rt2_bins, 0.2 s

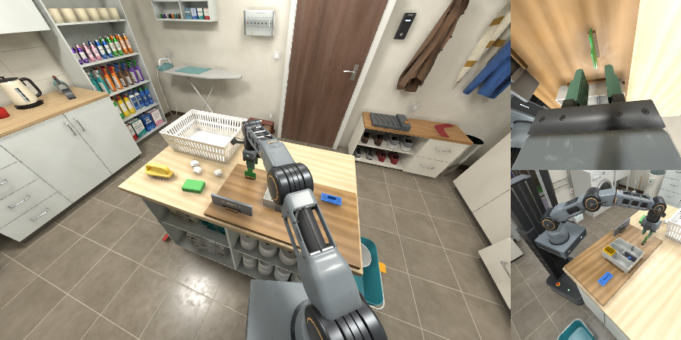R 639 224 125, -1 -1 -100, 96 -29 0, 30. Base. Camera 22 172 675, 72 4 -69, 6 -100 0

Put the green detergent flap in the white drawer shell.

0 130 136 122 128 128 128 175 128 128 128
